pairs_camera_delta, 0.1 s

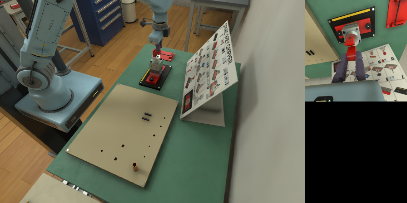R 33 -265 789, 2 64 77, 39 -72 58, 20. Base. Camera 602, -2 -64 -77

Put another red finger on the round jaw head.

position x=-1 y=+4 z=+5 rotation rx=+0.1 ry=+0.2 rz=+0.0 grip=-20 | base forward=+0 left=+0 turn_left=+0.0
